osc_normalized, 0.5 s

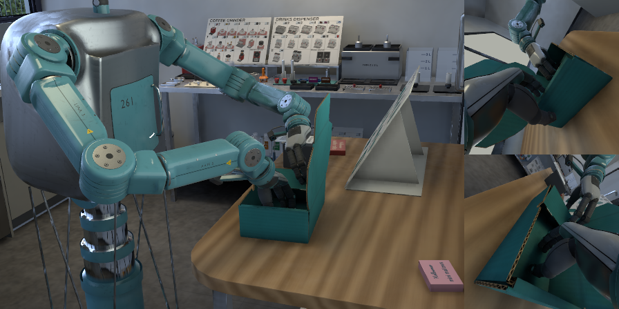R 515 -43 19, 25 -1 -97, 13 99 2, 43, tips 15 19 124, 21 78 125, 4 74 125. L 537 98 67, 40 -29 -87, -5 94 -34, 51, tips 15 -14 125, 21 -80 125, 4 -80 125. Base. Camera 830 -1115 539, -35 88 -31, 93 36 -5

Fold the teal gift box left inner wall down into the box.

[0.000, 0.000, 0.000, 0.000, 0.000, 0.000, 0.53, 0.005, 0.074, -0.010, -0.009, -0.145, -0.008, 0.000, -0.021, -0.008, -0.002, 0.021, -0.096, 0.423, -0.207, 0.053, 0.25, 0.000, -0.054, -0.007, -0.001, 0.048, -0.002, 0.000, 0.025, -0.006, 0.000, 0.001, 0.001]
